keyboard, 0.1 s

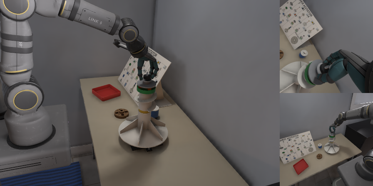R 42 352 806, -1 100 -1, 80 1 60, 34, tips 13 16 104, 17 62 105, 3 63 106. Base. Camera 657, 2 47 88, 100 -5 0

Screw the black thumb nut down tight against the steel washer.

> q11 x1
